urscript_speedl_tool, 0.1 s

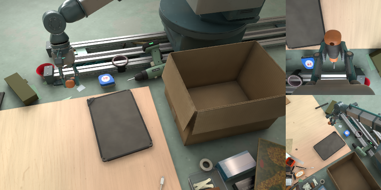R -273 622 564, 8 94 -33, -97 0 -23, 31. Base. Camera 785, 0 78 63, 100 -1 0

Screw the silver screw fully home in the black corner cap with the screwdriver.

speedl(in_tool([0.009, -0.004, 0.003, 0.01, -0.69, 0.00]), a=5)
rq_move(255)
set_base([0.000, 0.000, 0.00])
